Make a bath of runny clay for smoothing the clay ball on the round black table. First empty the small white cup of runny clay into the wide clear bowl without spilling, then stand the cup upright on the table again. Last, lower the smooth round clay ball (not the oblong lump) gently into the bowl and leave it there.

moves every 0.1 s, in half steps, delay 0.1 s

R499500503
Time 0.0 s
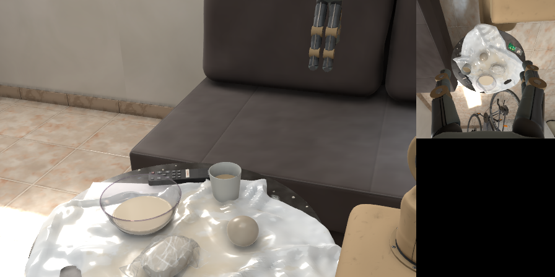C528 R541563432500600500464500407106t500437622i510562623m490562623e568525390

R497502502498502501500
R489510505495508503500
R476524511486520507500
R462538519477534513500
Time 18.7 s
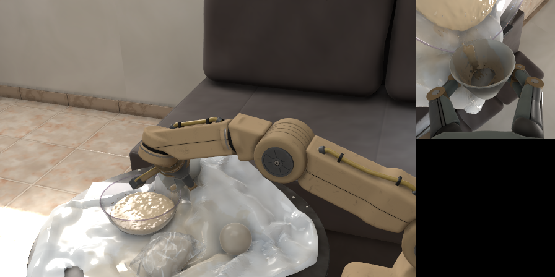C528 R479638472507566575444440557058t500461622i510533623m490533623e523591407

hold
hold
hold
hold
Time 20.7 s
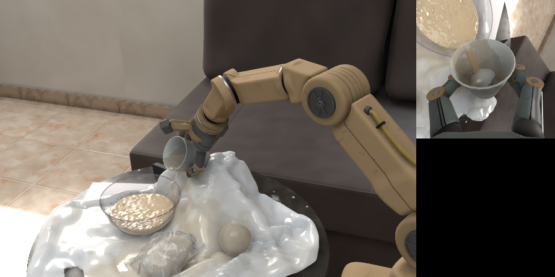C528 R484633478458581541484449584058t500461622i510533623m490533623e542574416

R514500517482502524500
R514498517484502526500
R518500519484502526500
R521502520481500530500
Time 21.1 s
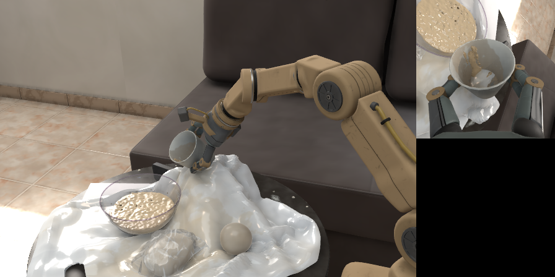C528 R487633481444576532494458591058t500461622i510533623m490532623e547575421

R523502523479500533500
R524502525477502535500
R524506525477502535500
R523508523479500536500
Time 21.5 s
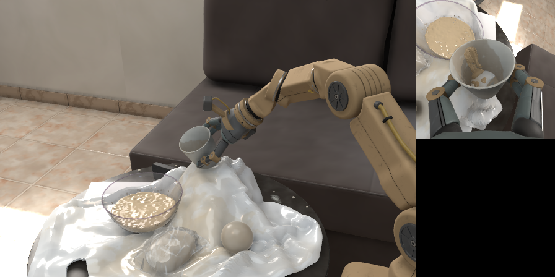C528 R492634486426564520504474596058t500461622i510533623m490532623e553580428

R522506522479500536500
R521506520479500536500
R518508517479500533500
R516508513481500530500
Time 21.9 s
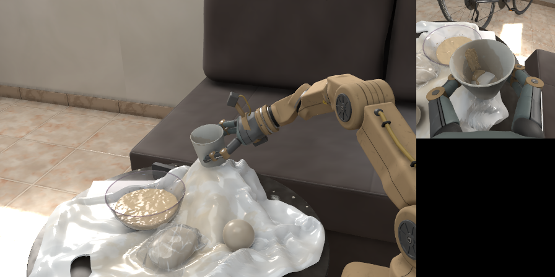C528 R496635490411544511508491599058t500461622i510533623m490532623e559590436

R511504509486502522500
R508502504492502513500
R503502501496500505500
hold
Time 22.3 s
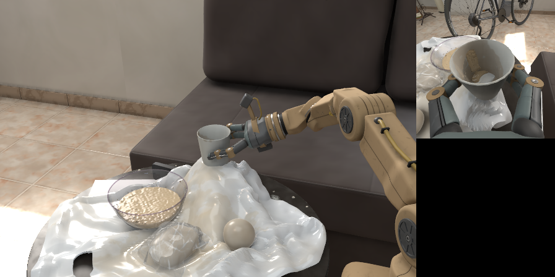C528 R498636491407535509509500600058t500461622i510533623m490532623e560595438

R500500500500500500500
hold
hold
hold
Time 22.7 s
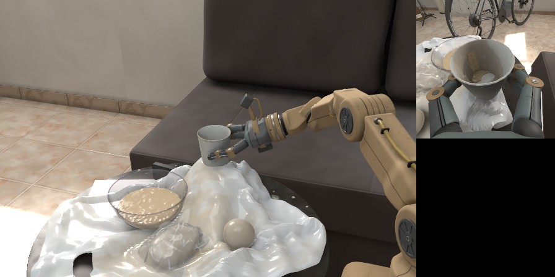C528 R498636491407535509509500600058t500461622i510533623m490532623e560595438

hold
hold
hold
hold
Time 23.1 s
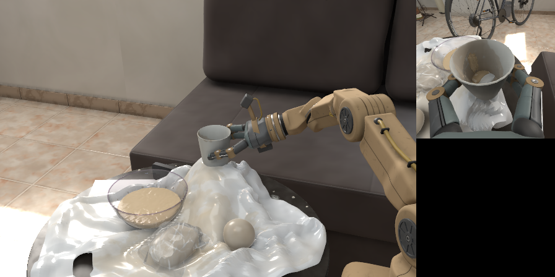C528 R497636491407535509509500600058t500461622i510533623m490532623e560595438

hold
hold
hold
R499502498
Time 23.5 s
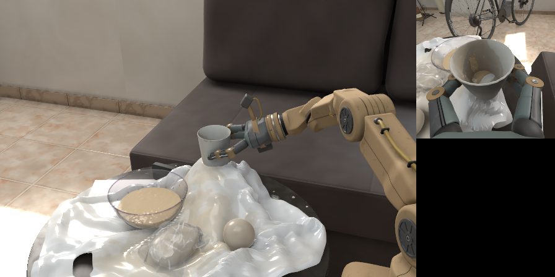C528 R497636491407535509509500600058t500461622i510533623m490532623e560595438

R499504496
R499510488
R499514484
R498518482498500501500
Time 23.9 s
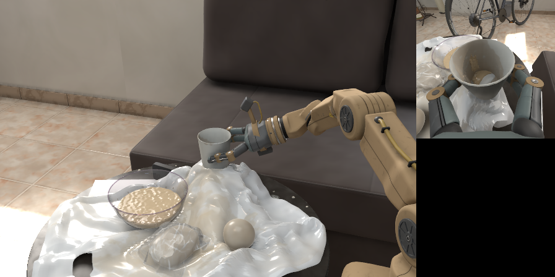C528 R497638489407534509509500600058t500461622i510533623m490533623e560594438

R497522481
R497524481
R496524483
R498522487
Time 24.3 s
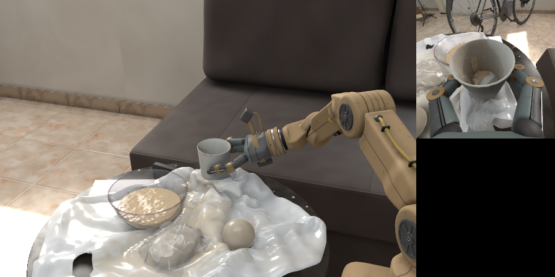C528 R497643485406534509509500600058t500461622i510533623m490533623e560593437

R499520488
R499516491
R498510494
R499506498
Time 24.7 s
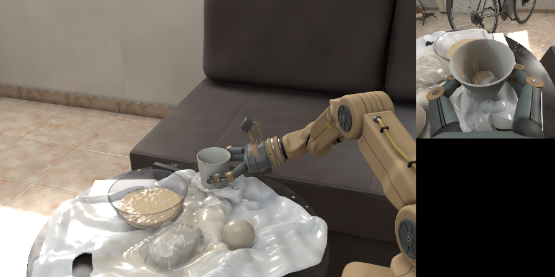C528 R497646483406534509509500600058t500461622i510533623m490533623e559594437

hold
hold
hold
hold
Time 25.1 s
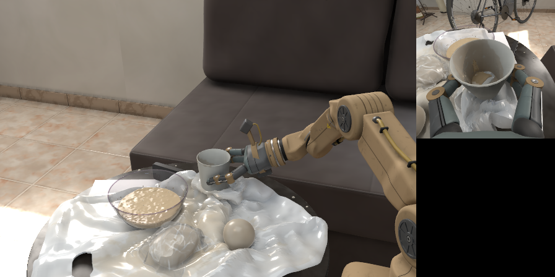C528 R497646483406534509509500600058t500461622i510533623m490533623e559594437

hold
hold
hold
hold
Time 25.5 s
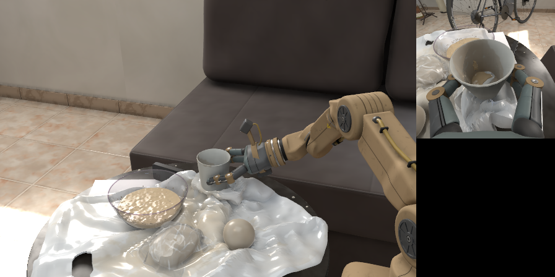C528 R497646483406534509509500600058t500461622i510533623m490533623e559594437

hold
hold
hold
R499498496
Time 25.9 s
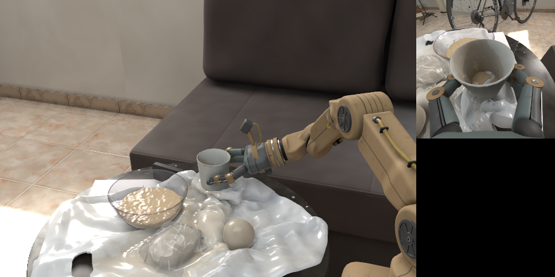C528 R497646483406534509509500600058t500461622i510533623m490533623e559594437

R498498489
R497496481
R497494473
R496494469500498500500
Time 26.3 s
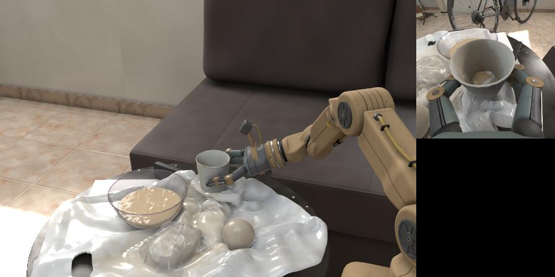C528 R496645479406534509509500600058t500461622i510533623m490533623e559590436

R495494467
R495494467
R494496466
R495496467
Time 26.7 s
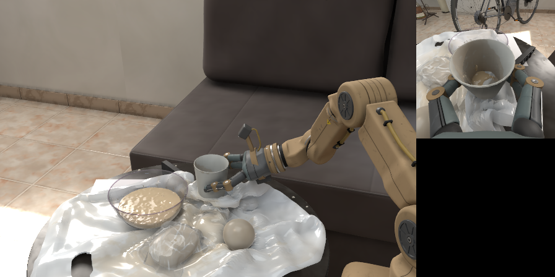C528 R495644472406534508509500600058t500461622i510533623m490533623e558585433

R495496472
R495498479500498500500
R497500488
R498500494
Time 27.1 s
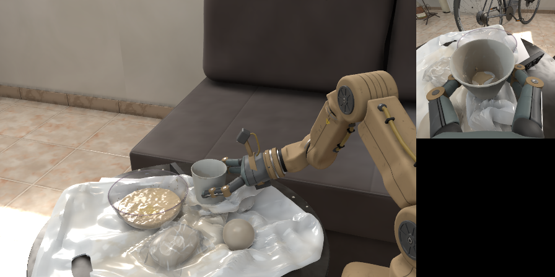C528 R494644467406534508508500600058t500461622i510533623m490533623e557582431

hold
hold
hold
hold
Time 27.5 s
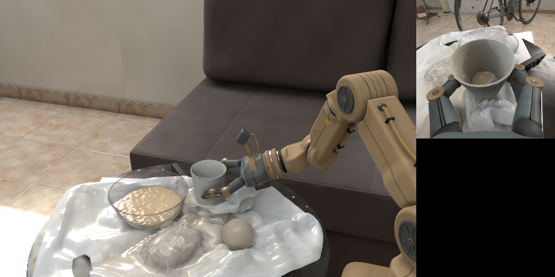C528 R494644467406534508508500600058t500461622i510533623m490533623e557582431

hold
hold
hold
hold
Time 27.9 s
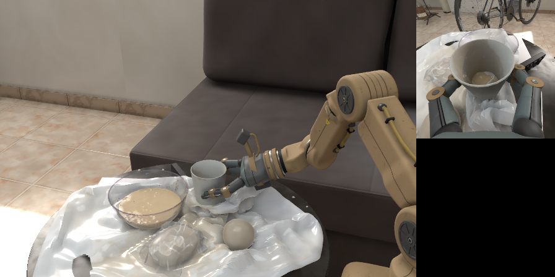C528 R494644467406534508508500600058t500461622i510533623m490533623e557582431

hold
hold
hold
R499496503
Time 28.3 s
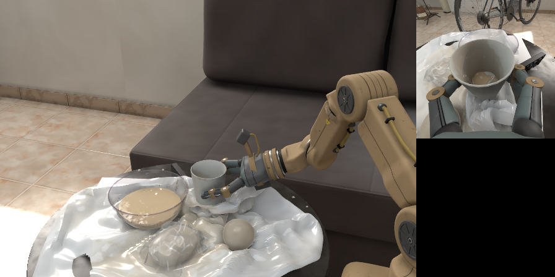C528 R494644467406534508508500600058t500461622i510533623m490533623e557582431

R499492506
R496486512
R494480516
R493476519
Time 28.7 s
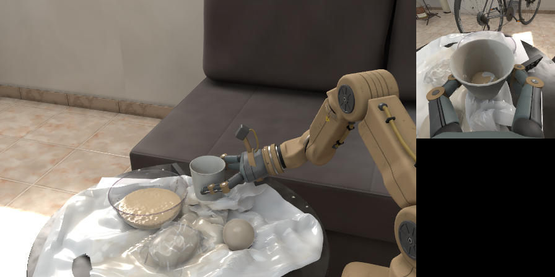C528 R493641469406534508508500600058t500461622i510533623m490533623e557582431

R493476522500502500500
R492474524
R492474524
R495478525
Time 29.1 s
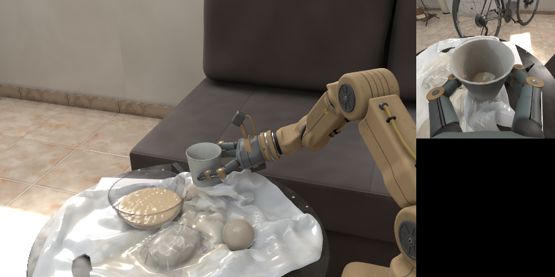C528 R492635474406534508509500600058t500461622i510533623m490533623e557581431

R497480528
R501484531
R505488533
R508492530
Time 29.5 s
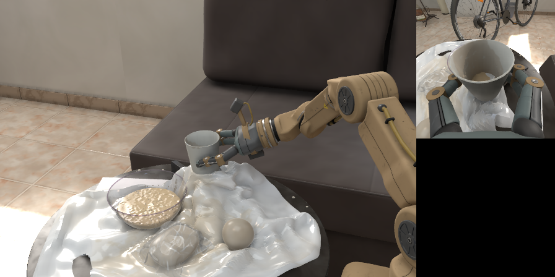C528 R492632481406534508509500600058t500461622i510533623m490532623e558584433

R511496527
R509498520
R505498514
R502498506
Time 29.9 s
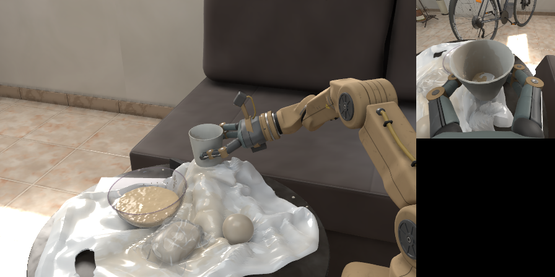C528 R494632485406534508509500600058t500461622i510533623m490532623e559587435

hold
hold
hold
hold
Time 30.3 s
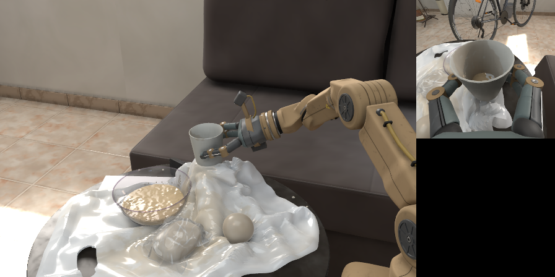C528 R494631485406534508509500600058t500461622i510533623m490532623e559587435

hold
hold
hold
hold
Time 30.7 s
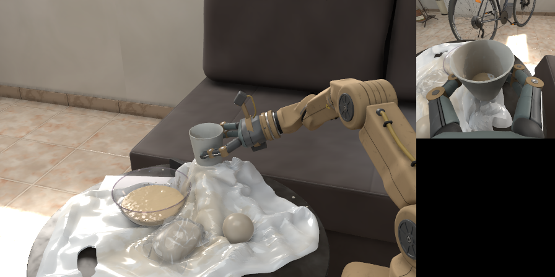C528 R494631485406534508509500600058t500461622i510533623m490532623e559587435

hold
hold
hold
R502502499
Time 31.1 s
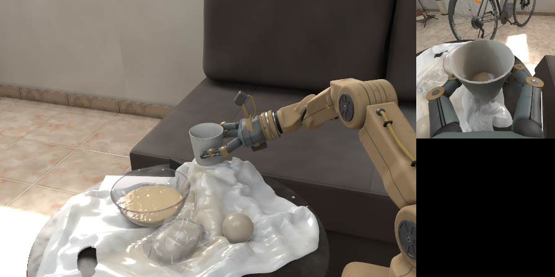C528 R494631485406534508509500600058t500461622i510533623m490532623e559587435

R505506497
R507510493
R508514490501502502500
R511518488
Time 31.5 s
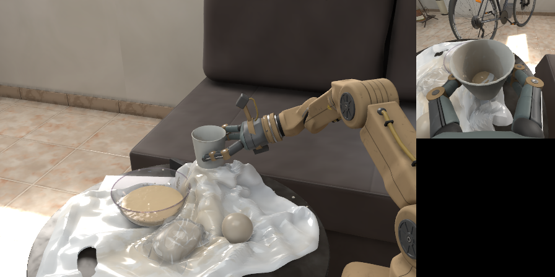C528 R495633484406533509510500600058t500461622i510533623m490533623e559587434

R515520487499500503500
R517516486499498503500
R519514485499498503500
R520512487499500503500
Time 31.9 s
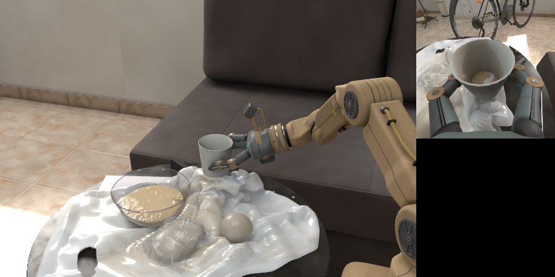C528 R499637481405531509509500600058t500461622i510533623m490533623e561586435

R520510487499500503500
R520510487
R518510488501498502500
R512506492
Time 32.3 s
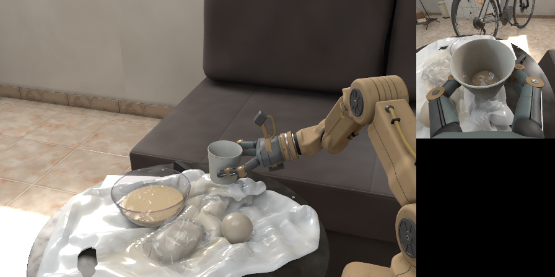C528 R503639478405529509509500600058t500461622i510533623m490533623e563586435

R506504494
R502502496
hold
hold
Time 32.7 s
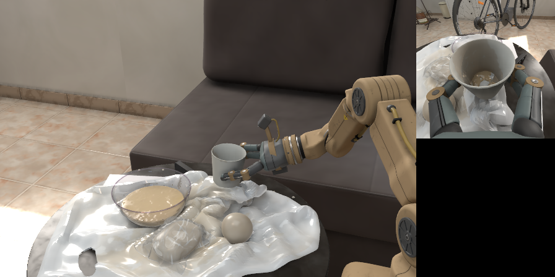C528 R504640477405529509509500600058t500461622i510533623m490533623e564586435

hold
hold
hold
hold
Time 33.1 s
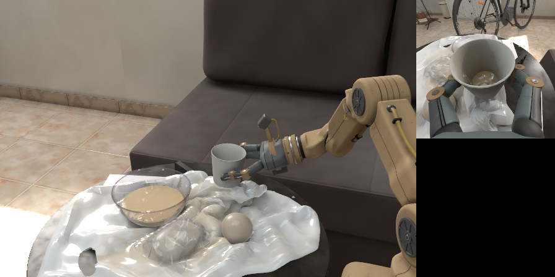C528 R504640477405529508509500600058t500461622i510533623m490533623e564586435

hold
hold
hold
hold
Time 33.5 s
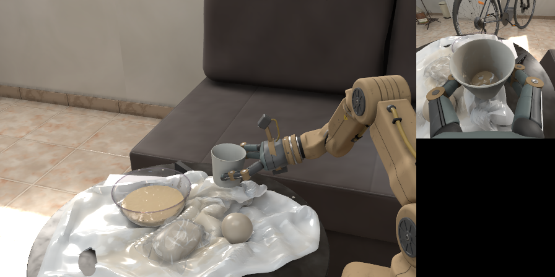C528 R504640477405529508509500600058t500461622i510533623m490533623e564586435

R499502498
R495504496499502498500
R488506493499508498500
R483510492499512496500
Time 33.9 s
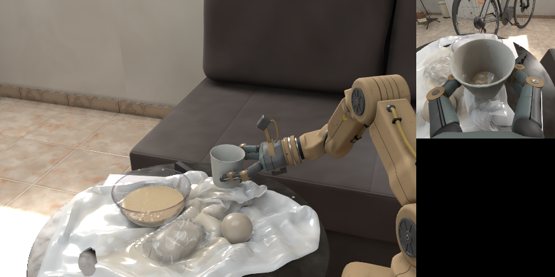C528 R503641476405530511511500599058t500461622i510533623m490533623e563585434

R482512491498518494500
R481514489497520492500
R482518491497520492500
R486522493498518494500
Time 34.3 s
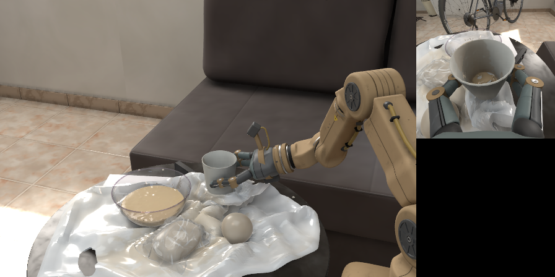C528 R499644474409535523525501597058t500461622i510533623m490533623e559581431

R488524493499510496500
R489526495
R493526497
R495526496
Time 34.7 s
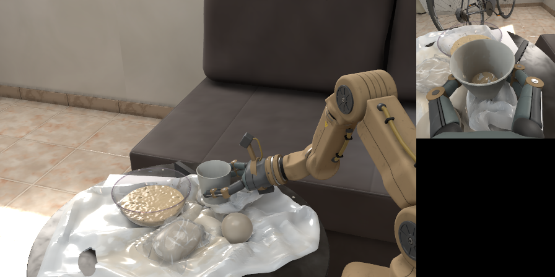C528 R497649473411537527529500596058t500461622i510533623m490533623e556583431

R496526493
R496524491
R494518487
R493514486
